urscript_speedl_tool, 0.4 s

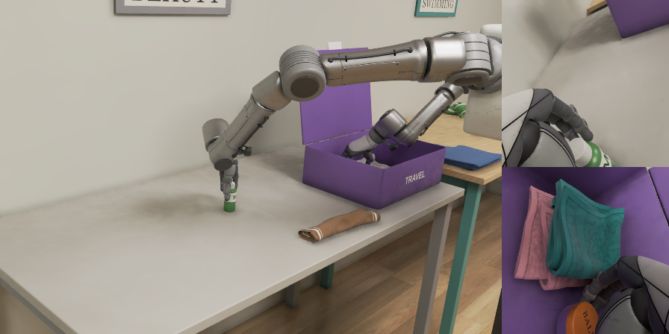R 433 637 1999, 9 92 39, -100 10 1, 49, tips 13 19 134, 25 83 135, 7 85 136, -11 77 131. L -24 608 1609, 6 100 -1, -12 0 -99, 50, tips 13 -18 134, 25 -83 136, 7 -85 135, -11 -84 131. Base. Camera 667, 2 31 95, 100 -7 0

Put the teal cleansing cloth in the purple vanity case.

speedl(in_tool([0.000, 0.000, 0.000, 0.00, 0.00, 0.00]), a=5) # right
rq_move(167) # right
set_thumb([-0.003, -0.041, 0.003]) # right
set_index([0.003, 0.022, 0.004]) # right
set_middle([0.000, 0.015, 0.001]) # right
set_ring([0.000, 0.018, 0.000]) # right
speedl(in_tool([0.000, 0.000, 0.000, 0.00, 0.00, 0.00]), a=5) # left
rq_move(148) # left
set_thumb([0.001, -0.007, 0.000]) # left
set_index([0.000, 0.007, 0.000]) # left
set_middle([0.000, 0.002, 0.000]) # left
set_ring([0.000, 0.009, 0.000]) # left
set_base([0.000, 0.000, 0.000])
